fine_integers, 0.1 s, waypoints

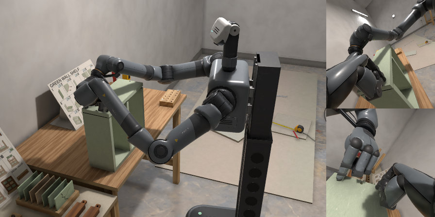R 660 152 334, 9 33 -94, 51 80 33, 0, tips 23 43 81, 24 48 124, 6 44 75, -13 40 67. L 561 176 336, -3 -32 -95, -12 94 -31, 0, tips 24 -44 80, 23 -45 123, 6 -44 75, -13 -40 67. Base. Camera 51 1472 1092, 17 -86 -48, -98 -18 -1
65985,15183,33417,-8346,-29741,-5481,0,2307,4345,8066,2352,4762,12385,560,4375,7529,-1309,4004,6650,56129,17598,33551,1747,-30438,4985,0,2375,-4410,8045,2329,-4484,12287,560,-4370,7484,-1312,-4047,6696,0,0,0

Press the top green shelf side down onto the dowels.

66054,15167,32888,-8444,-29641,-4859,0,2315,4431,8074,2367,4443,12261,560,4411,7543,-1303,4004,6641,56211,17742,33022,1760,-30237,4673,0,2345,-4465,8059,2430,-5183,12561,560,-4369,7472,-1306,-4047,6685,1,0,8
